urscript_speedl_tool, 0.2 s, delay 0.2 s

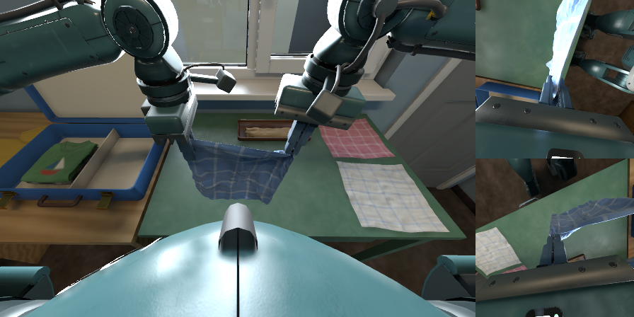R 105 234 226, -11 99 -1, -98 -11 17, 2. L -96 253 232, 3 100 -1, 1 -1 -100, 8. Base. Head 0 50. Camera 1267, 0 76 65, 100 0 0

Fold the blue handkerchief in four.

speedl(in_tool([0.017, -0.012, 0.090, 0.00, 0.00, 0.00]), a=5) # right
rq_move(255) # right
speedl(in_tool([-0.004, 0.020, 0.092, 0.00, 0.00, 0.00]), a=5) # left
rq_move(243) # left
set_base([0.000, 0.000, 0.00])
set_head([0.00, 0.00])
